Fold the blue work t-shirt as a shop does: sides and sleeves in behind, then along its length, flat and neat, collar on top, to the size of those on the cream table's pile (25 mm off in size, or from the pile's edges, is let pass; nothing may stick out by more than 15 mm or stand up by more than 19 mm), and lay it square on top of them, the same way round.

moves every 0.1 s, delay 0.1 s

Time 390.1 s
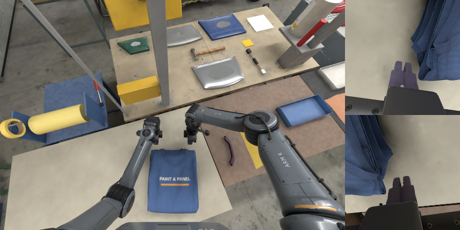C569 R530721287500595467501533595005e576605280 L475721287500594467500467406004e451649220 E500569

R502475499506500500500 L493476500507500500500
R501476499507500500500 L494476500506501500500
R502477496506500500500 L494476498506501500500
R502477494505500500500 L494477496506500500500
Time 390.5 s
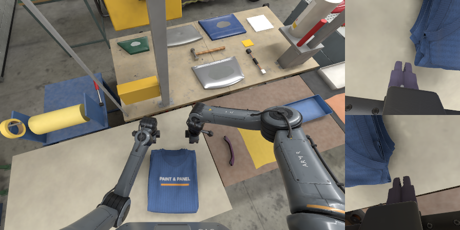C569 R531710287501597478500522597005e586599281 L472710287500597478500478403004e447650213 E500569

R502478490505500500500 L494479491505500500500
R503479487505500500500e515487499 L496479487504500500500e486501483
R504480484505500500500 L496479484504500500500
R503480482505500500500 L496480482505500500500
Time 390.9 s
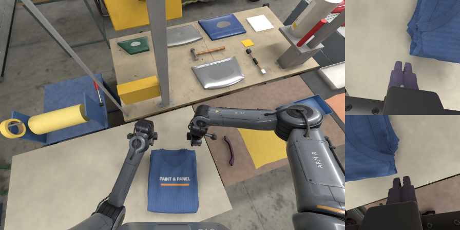C569 R533700283501599486500514599005e594593281 L470700284500599486499486401004e442650205 E500569

R503481479504500500512 L497482479505500500513
R504483478504500500500 L497484478505500500500
R504486479504500500525 L497486478504500500526
R504489478503500500500 L497488478503500500500
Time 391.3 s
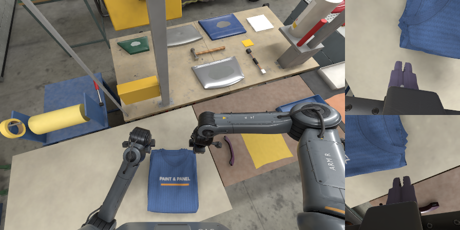C569 R534691274500600493501507600007e600590279 L469692275500600494499494400004e435649195 E500569

R502490476502500500521 L497490477502500500539
R502491475e498497501 L497491475501500500500
R501492474501499499513e497500502 L498491474501500500523
R501492474e496503501 L499492474501500500500
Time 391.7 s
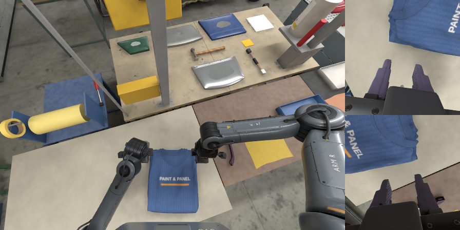C569 R535687264500600497501503600043e602589278 L467687264500600498500498400043e428647185 E500569

R500494474501500500513e494501503 L499495474501500500513
R500496477e489495507 L499496477
R500497480501500500513e488495508 L499497480500500500513
R500498484e490499505 L500498483500500500500
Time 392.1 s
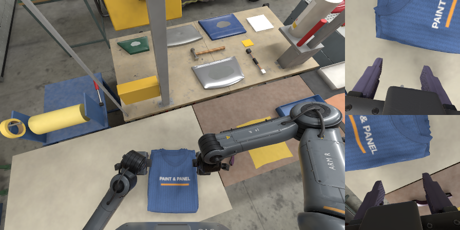C569 R536684253500600499500501600068e599589280 L467684253500600500500500400068e419643177 E500569

R500499486500500500513 L500499486500500500513
R500499490 L500499490
R500499493 L500500494
L500500497500500500500
